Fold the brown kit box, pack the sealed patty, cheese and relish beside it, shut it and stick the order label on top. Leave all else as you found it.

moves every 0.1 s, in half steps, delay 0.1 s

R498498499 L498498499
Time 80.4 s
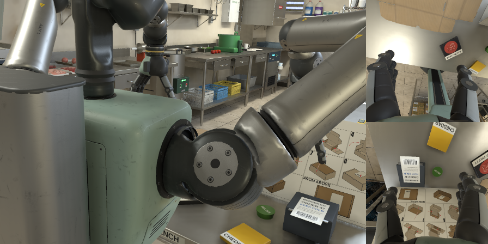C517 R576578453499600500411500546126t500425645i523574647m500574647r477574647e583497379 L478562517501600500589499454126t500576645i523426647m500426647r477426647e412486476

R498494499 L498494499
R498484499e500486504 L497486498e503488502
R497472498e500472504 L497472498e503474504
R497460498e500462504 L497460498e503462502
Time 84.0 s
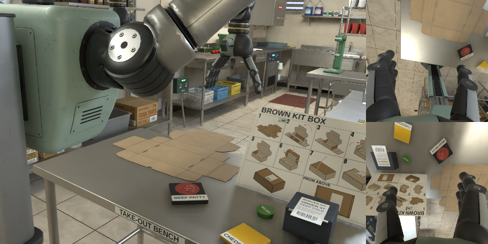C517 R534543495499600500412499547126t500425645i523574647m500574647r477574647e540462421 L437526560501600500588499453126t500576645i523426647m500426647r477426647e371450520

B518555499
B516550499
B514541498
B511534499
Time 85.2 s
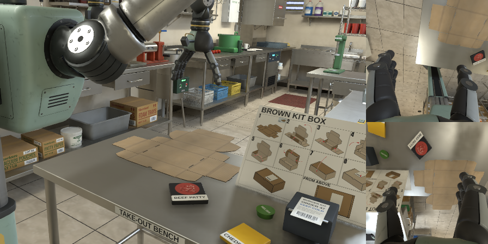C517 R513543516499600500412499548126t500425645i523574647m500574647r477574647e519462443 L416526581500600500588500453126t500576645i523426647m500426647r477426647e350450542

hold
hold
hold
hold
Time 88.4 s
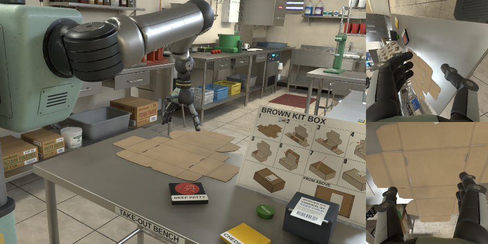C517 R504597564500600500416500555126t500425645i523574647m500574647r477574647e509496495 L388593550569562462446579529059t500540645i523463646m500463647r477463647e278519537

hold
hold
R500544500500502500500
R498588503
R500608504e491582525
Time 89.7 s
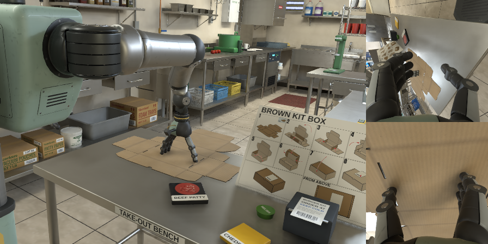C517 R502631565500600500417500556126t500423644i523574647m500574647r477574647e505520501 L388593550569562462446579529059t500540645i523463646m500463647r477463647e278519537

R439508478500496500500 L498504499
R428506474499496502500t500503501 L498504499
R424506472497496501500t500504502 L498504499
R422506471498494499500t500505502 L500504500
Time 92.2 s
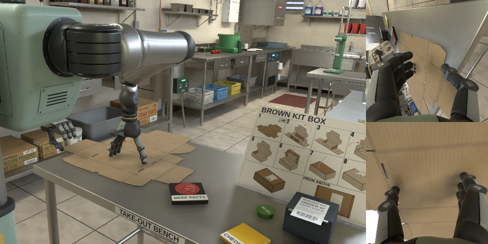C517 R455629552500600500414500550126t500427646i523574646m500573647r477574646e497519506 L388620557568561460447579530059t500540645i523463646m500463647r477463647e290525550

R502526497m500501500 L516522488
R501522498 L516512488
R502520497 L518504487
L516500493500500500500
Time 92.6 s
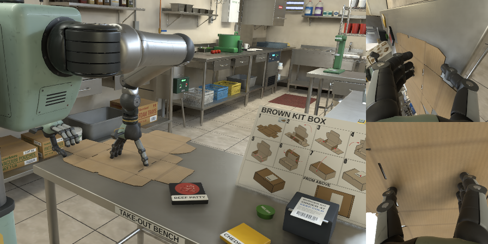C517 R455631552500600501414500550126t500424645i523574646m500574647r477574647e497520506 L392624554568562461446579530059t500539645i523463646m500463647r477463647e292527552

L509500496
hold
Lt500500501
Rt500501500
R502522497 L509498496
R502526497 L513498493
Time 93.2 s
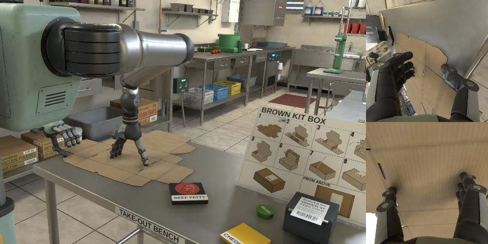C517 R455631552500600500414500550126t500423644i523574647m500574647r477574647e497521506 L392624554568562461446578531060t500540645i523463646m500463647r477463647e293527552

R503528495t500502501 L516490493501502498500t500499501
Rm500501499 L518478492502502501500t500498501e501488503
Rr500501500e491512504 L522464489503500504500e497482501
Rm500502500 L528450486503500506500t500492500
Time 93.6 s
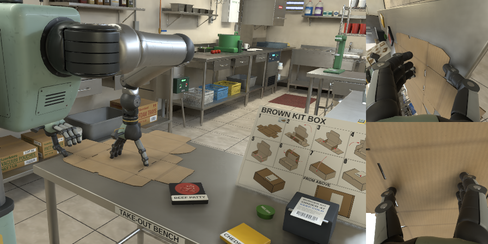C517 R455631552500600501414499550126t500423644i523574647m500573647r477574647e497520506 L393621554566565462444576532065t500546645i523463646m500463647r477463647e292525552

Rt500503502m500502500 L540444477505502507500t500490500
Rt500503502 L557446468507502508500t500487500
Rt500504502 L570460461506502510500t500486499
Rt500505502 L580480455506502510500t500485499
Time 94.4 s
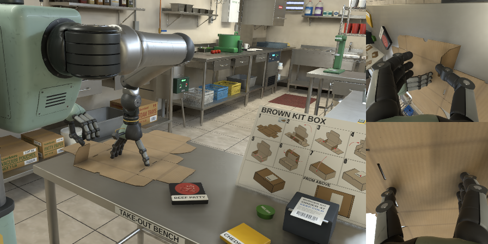C517 R456631552500600501413500549126t500423644i523575646m500575646r477575646e497520506 L417611540550581471429558540046t500527643i523463646m500463647r477463647e315521567

L543550471506500510500t500512503
Rt500507503r500499500 L527550481504500509500t500514502
Ri500498501m500499501 L508530493504500505500t500512501
Rm500498501 L486500508t500509500
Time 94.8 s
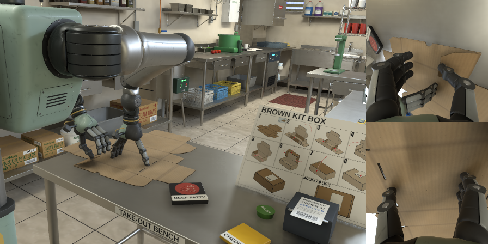C517 R456631552500600500413500549126t500423644i523575646m500575646r477575646e497520506 L425621535544586474425551543056t500536645i523463646m500463647r477463647e328525571

Rt500508503 L466472520499500497500t500507500
Ri500497501 L452452528495500493500
L439446535491500488500
Rm500497501 L431454542489500483500t500498500
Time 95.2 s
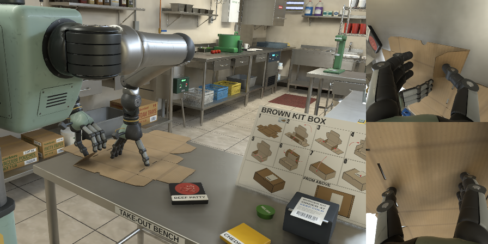C517 R456631552500600500413500550126t500423644i523575646m500575646r477575646e497520506 L417614540547584473427554542063t500543645i523463646m500463647r477463647e312521566

Rt500509503r500499501 L419462547488500480500t500496500e386488434
Rr500498501 L410464555488500477500e392488426
Rt500510503 L417478568487502479500
Rt500510504i500496501 L435504588490502485500
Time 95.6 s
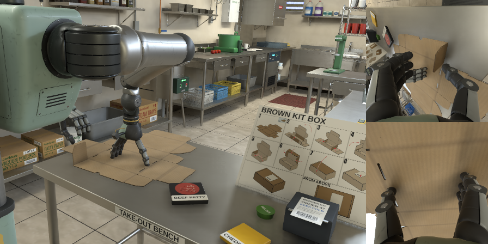C517 R456631552500600501413500550126t500423644i523575646m500575646r477575646e497520506 L398605551560573466437569536061t500541645i523463646m500463647r477463647e290519551

L454526603492500489500
Rt500511505m500497502 L465538613493500492500
L468544615495500493500
Rt500512505i500496502 L468546615497500494500
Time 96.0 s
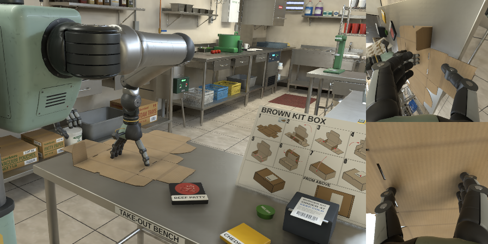C517 R455631552500600501413500550126t500422644i523574646m500575646r477574646e497520506 L388611574566565462444576532060t500540645i523463646m500463647r477463647e295522555

Rm500496501 L473546597497500496500
Rt500512505 L486546567499498497500
Rt500513505i500496502 L499544534499498497500
Rr500498501 L511540509
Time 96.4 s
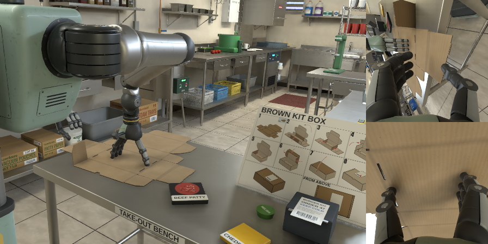C517 R456631552500600501413500550126t500423644i523574646m500575646r477574646e497520506 L383621592568561461447579531060t500540645i523463646m500463647r477463647e306527562

Rm500496502 L520530493
Rt500513505 L523516488
Rt500514505 L517504489
Ri500495502m500495502 Le503494502
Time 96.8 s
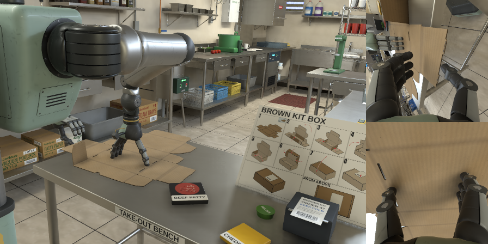C517 R456631552500600501413500550126t500423644i523575646m500575646r477575646e497520506 L387626591569561460447579531060t500540645i523463646m500463647r477463647e308530563

Rr500497501 Lt500498499
Rt500514505
L504500497
Rt500515505m500494502 L506496497t500497500
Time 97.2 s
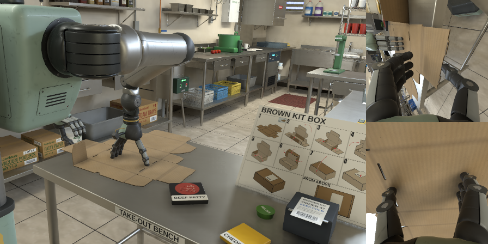C517 R456631552500600501413500550126t500423644i523575646m500575646r477574646e497520506 L387626591568561461447579531061t500541645i523463646m500463647r477463647e308529563

Rr500497502 L509488496
Ri500494503 L510482494
L511480492500500500500
Rt500516505 L507476495501500503500t500498500
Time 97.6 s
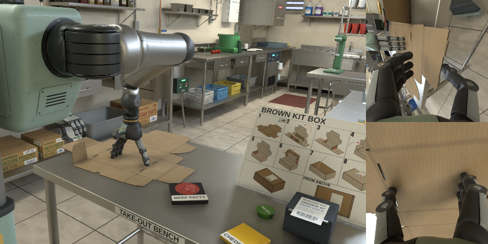C517 R456631552500600501413500550126t500423644i523575646m500575646r477575647e497520506 L389624590568561461447579531059t500539645i523463646m500463647r477463647e307528562

L508470498502500505500t500498500
Rr500496501 L513462493505500507500
L517458489506500510500
Rt500516506m500493503 L524454486506500510500
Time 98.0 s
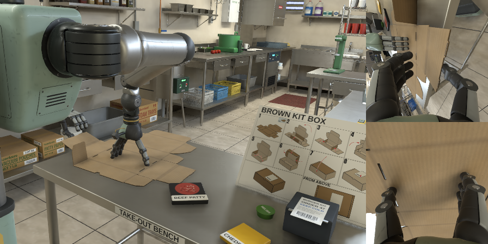C517 R456631552500600501413500550126t500423644i523575647m500575646r477575647e497520506 L391617589566565463443576533059t500539645i523463646m500463647r477463647e305523561

Ri500493502 L533456482506502510500t500499500
L536458488504502509500
R498528495500502500500t500517506 L534460505499500502500
L536476534497500494500
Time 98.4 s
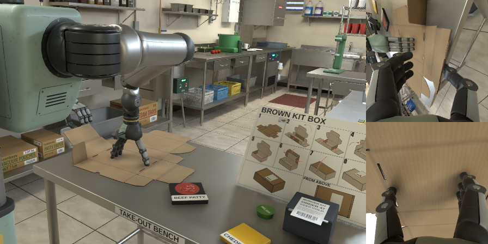C517 R456631552500600501413500550126t500423644i523574646m500574647r477574647e497520506 L397607586561571465439571535059t500539645i523463646m500463647r477463647e305519562

L546500562494500490500t500499500
Rt500518506 L552518579492500489500
L555524583492500489500
L555538565496500491500
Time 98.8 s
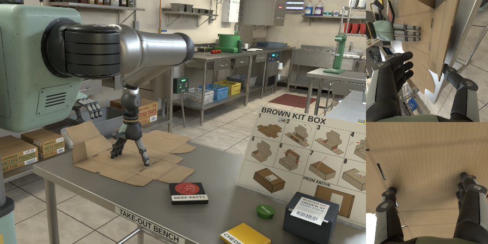C517 R456631552500600501413500550126t500423644i523574646m500574647r477574647e497520506 L406608600566564461444577532059t500539645i523463646m500463647r477463647e322524569

Rm500493502 L556566535
Rt500519506 L545576509501498498500t500501500
L532560495
L522536489
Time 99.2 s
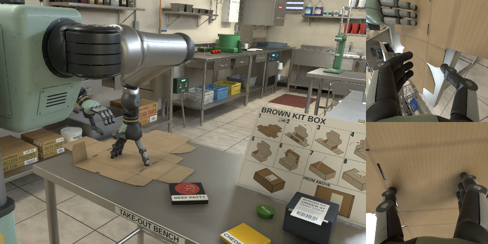C517 R456631552500600501413500550126t500423644i523574646m500574646r477574646e497520506 L417620607568561460447579531058t500539645i523463646m500463647r477463647e337534571

L521516487
Ri500493503 L520506488
L511504492
Rt500520507m500493503r500496502
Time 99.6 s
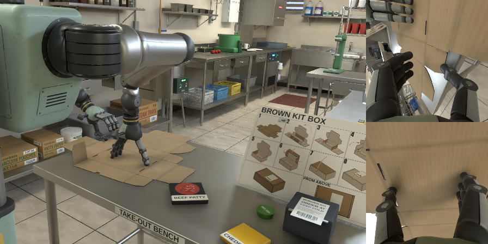C517 R456631552500600501413500550126t500424645i523575646m500574646r477574646e497520506 L421623605568562461446579531058t500538645i523463646m500463647r477463647e338536571

Ri500492503 Lt500502500
hold
Rt500520506 L507502495t500503501
L514500492
L517492491
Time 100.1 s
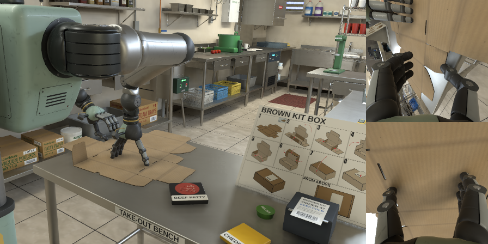C517 R456631552500600501413500550126t500424645i523574647m500574647r477574647e497520506 L421623605568562462446578531059t500539644i523463646m500463647r477463647e338535571

Rr500496501 L517484489500502500500t500502501e502484505
Rt500520506 L518472487503502504500
L524454486505500507500t500496500
L534446480504500509500t500492500
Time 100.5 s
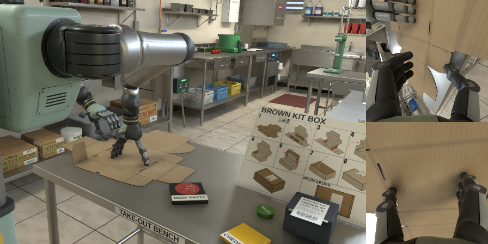C517 R456631552500600501413500550126t500424645i523574647m500574647r477574646e497520506 L423619604566566463443576533067t500547645i523463646m500463647r477463647e336529572

Rt500521506m500492503 L549446470504502509500t500490500
L565456461506502510500t500487500
L578476450507502513500t500486500
L586500445507504513500t500486500
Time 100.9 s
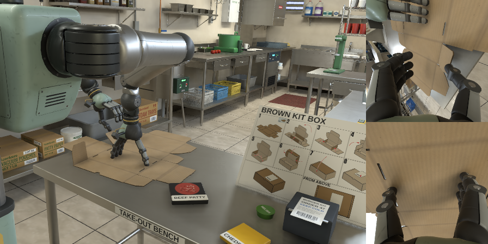C517 R456631552500600501413500550126t500424645i523574647m500574647r477574647e497520506 L432607599559574468435567537063t500543645i523463646m500463647r477463647e339520573

L582526447506502515500t500493500
L572538457506500515500t500502501
L560540467507500513500t500505500
Rr500496502 L546546471508500511500t500506500e564514496
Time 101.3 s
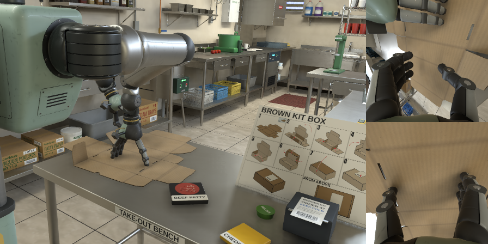C517 R456631552500600500413500550126t500425645i523574647m500574647r477574646e497520506 L449612589549582471429557541053t500533645i523463646m500463647r477463647e354522574

Rm500492502 L533548477507500508500e551514494
L514532492506500506500
Ri500491502 L490506506t500502500
L469476519498500499500
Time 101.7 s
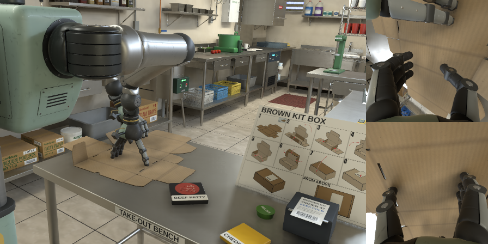C517 R456631552501600500413500550126t500425645i523574647m500574646r477574647e497520506 L454621586544586475425551543058t500538644i523463646m500463647r477463647e360524573

Rt500519506m500493503 L452454528495500493500
L452436528
Ri500492503 L462426523503500504500
L481436514504500509500
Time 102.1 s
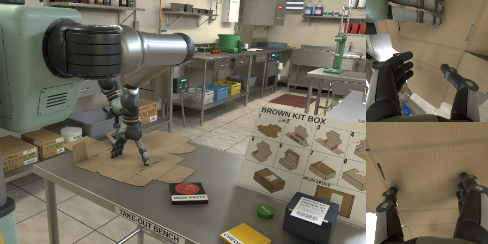C517 R456631552501600501413500550126t500424645i523573646m500574647r477574647e497520506 L444610591547584474427554542059t500539644i523463646m500463647r477463647e350516574

Ri500492504 L494468506
L500496500
hold
Ri500493503
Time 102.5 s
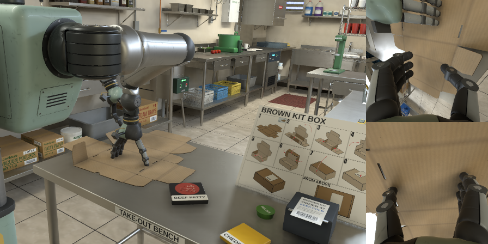C517 R456631552500600501413500550126t500425645i523573647m500574647r477574647e497520506 L443603592543586475425550543059t500539644i523463646m500463647r477463647e349514574

hold
hold
Rr500497501 L502502501
Rm500494502
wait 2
L458504527492500489500
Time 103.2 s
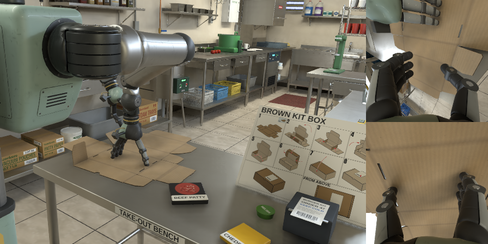C517 R456631552500600500413500550126t500425645i523574647m500573647r477574647e497520506 L443604592543586475425550543059t500539644i523463646m500463647r477463647e350514574

L415510554486500476500e426524498
L396518564482500470500e423532494
Ri500493502 L407528556482500470500
Rt500518506m500495502 L430544544482500471500
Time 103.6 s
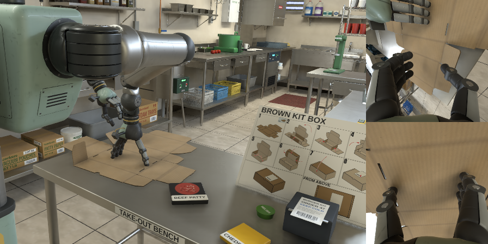C517 R456631552500600500414500550126t500425645i523574647m500573647r477574647e497520506 L426606602557575467435566538059t500539644i523463646m500462647r477462647e335520573

L451558530483500472500
Ri500494502 L483556509488500480500
L515542490493500487500
L538516477
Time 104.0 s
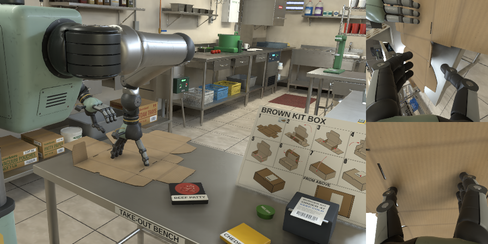C517 R456631552500600500413500550126t500425645i523574647m500574647r477574647e497520506 L418617607569560459448580530059t500539644i523463646m500462647r477462647e337533572

L544496474
L546484475503498504500
L544480474506498510500
L550476473510500515500
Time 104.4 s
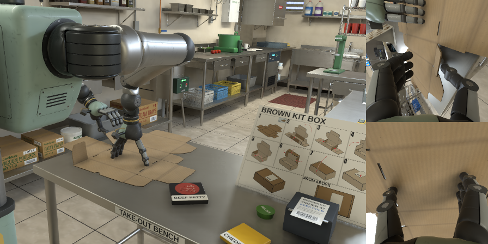C517 R456631552500600501413500550126t500425645i523574646m500574647r477574647e497520506 L427616602569560460448580530059t500539644i523463646m500462647r477462647e337532572

L554476468510500519500
Rt500518506 L561484465512500523500t500500501
Rm500496502 L564498462514502524500e556466506
L562512463514502524500e566478505
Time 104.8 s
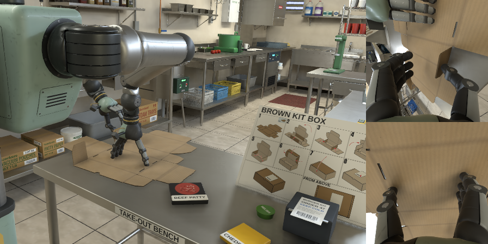C517 R456631552500600501414500550126t500425645i523574647m500574647r477574647e497520506 L439612595559573466437568537060t500540645i523463646m500462647r477462647e344525573

Ri500495502 L557526468512500523500e572492501
L545536472510500519500
L535536478510500515500
hold
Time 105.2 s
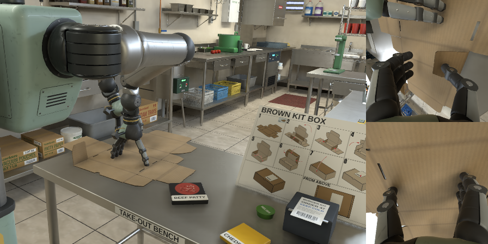C517 R456631552501600501413500550126t500425645i523574646m500574647r477574647e497520506 L450618589546584472427554542060t500540645i523463646m500462647r477462647e358524573

Rt500517505i500494503 L499498502
L475470516497500496500t500499499
L459448525496500495500
L461430524500500500500
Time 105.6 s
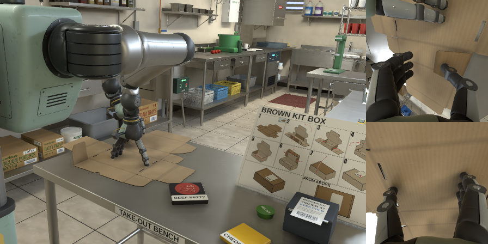C517 R456631552501600500413500550126t500425645i523574647m500574647r477574646e497520506 L448616590546585473427553543059t500539645i523463646m500462647r477462647e353521574

Ri500494502 L476428514503500506500
Rt500516505 L489452508503500506500t500501500
L497486501
hold
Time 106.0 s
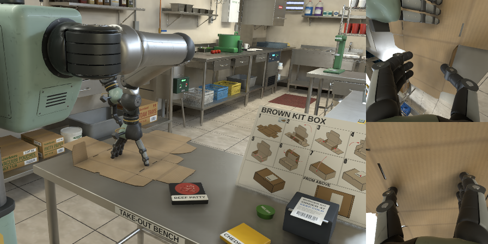C517 R456631552500600500413500550126t500425645i523574647m500574647r477574647e497520506 L443604593544586475425551543059t500539645i523463646m500462647r477462647e350515574

hold
L502500501
hold
R497528494t500513504i500495501m500496501 Li500499500m500499500r500499500
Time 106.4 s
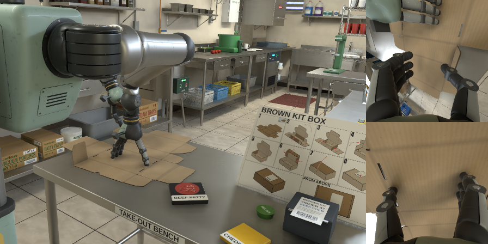C517 R456631552500600500413500550126t500425645i523574647m500574647r477574647e497520506 L443604593544586475425551543059t500539645i523463646m500462647r477462647e350515574

R497500494t500507501i500495500m500495500r500495500 Lt500504500i500496500m500496500r500496500
R499462493499502502500t500509500i500492500m500492500r500492500 L501502498501500503500t500508500i500492500m500492500r500492500
R513438473505502512500t500509500i500491500m500490500r500490500 L497504473506500510500t500511500i500489500m500490500r500490500
R531436440514500524500t500508499i500491500m500491500r500490500e611464415 L494506437513500521500t500512500i500488500m500488500r500488500e513480501
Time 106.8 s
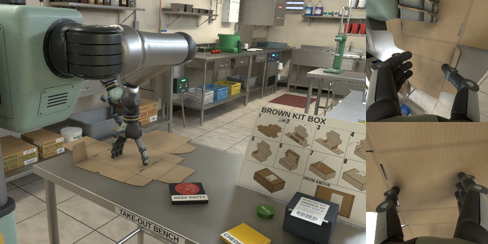C517 R456626551499600500414499551117t500433646i523567647m500567647r477567647e503516503 L443605593542587475424549543068t500543645i523458647m500458647r477458647e350514574

R547450416521500532500t500507499i500490500m500490500r500490500e635474376 L494508419516500525500t500513500i500488500m500488500r500488500e530474496
R552464406523500538500t500506499i500489499m500490499r500489499e630492348 L497508423516500525500t500513500i500488500m500488500r500488500
R551474405523500540500t500506499i500489499m500490499r500489499e616510324 L493516434514500524500t500512500i500490500m500490500r500490500
R547478412522500539500t500506500i500489500m500490500r500489500 L493524443512500523500t500508500i500494500
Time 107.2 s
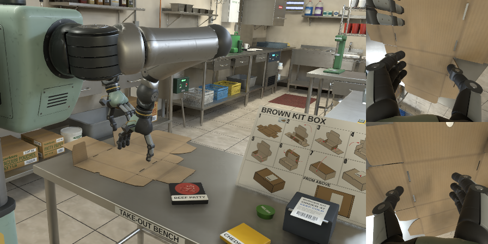C517 R465616534475596515418471548097t500440645i523555647m500555647r477555647e530513471 L442607577526595485417530548096t500557645i523443647m500444647r477444647e356509573

R548480410522500539500t500507500i500489500m500490500r500489500 L493530446512500523500
R541494413523500540500t500508500i500489500m500489500r500489500 L493544450512500523500t500501500
R534518414524500543500t500509500i500495500m500489500r500495500 L495564456513500521500
R526536425522500542500t500509500i500495500m500495500r500495500 L495568468511502517500
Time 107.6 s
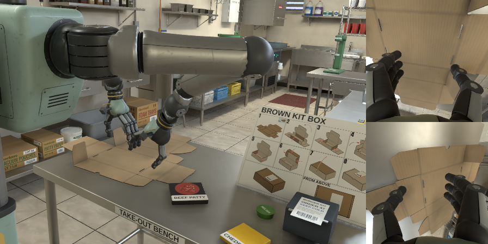C517 R473613515448580531431440540078t500447645i523542646m500543647r477542646e540521430 L440615567509599495414510550105t500562645i523440647m500439647r477439647e369511571

R518542443522500535500t500510499i500496500m500496500r500496500 L496558479507502513500
R503538470513500521500t500510500 L496546491503500506500
R490534490506500510500t500504500i500496500m500495500r500496500 L496540495
R482526504t500499500i500499500m500499500r500500501 L496534500502500501500
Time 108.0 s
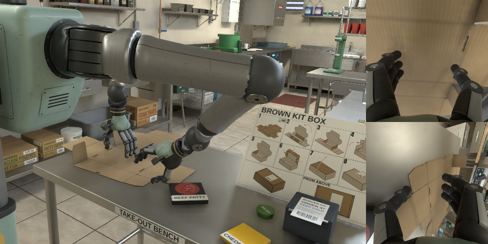C517 R475621505433562540447422531063t500457645i523538646m500538647r477538646e539527420 L440628563501600499414501550105t500562645i523440647m500439647r477439647e376518570

R483516506t500502500r500500501 L497532498
R483508509t500505500i500498500m500499500r500498500 L498528499e515514494
R485508510t500502500i500501500m500501500r500500499
R490506510 Lm500499500
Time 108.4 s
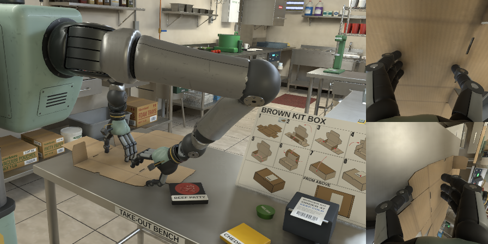C517 R472624506432562540447421531058t500461645i523537646m500537647r477537647e539528424 L440630563501600500414501551106t500563645i523440647m500440647r477440647e377518569

Ri500501500r500501500 Li500498500
R491502509 Lm500498500r500498500
Rt500498501 Lm500497500
Lt500497501i500497500r500497500
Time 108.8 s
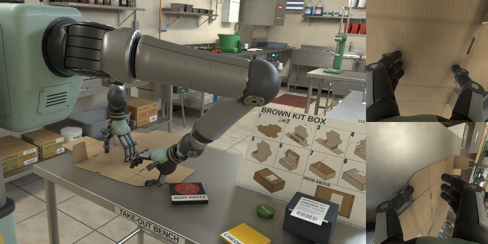C517 R472624506433563540446422532058t500462644i523538646m500537647r477538646e539528424 L440630563501600500414501551106t500564644i523441647m500441647r477441647e377518569

R491496509t500498501
R488490509 Li500496500
R485478510500500500500t500499501 Lt500496502m500496500r500496500
R484466512497500494500t500501501
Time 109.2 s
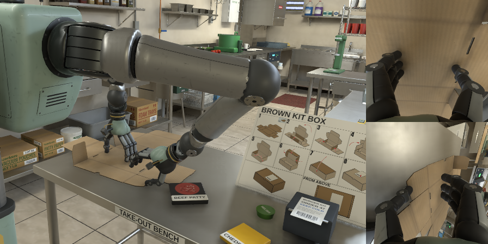C517 R471623506433563540446422532062t500458645i523538646m500537647r477538647e539528424 L440630563501600500414501551106t500564644i523440647m500440647r477440647e377518569

R475454516496500491500t500504501
R464446524496500491500t500506500 Lr500497499
R449446531494498490500t500509500 Lr500497499
R434456541494498490500t500513500
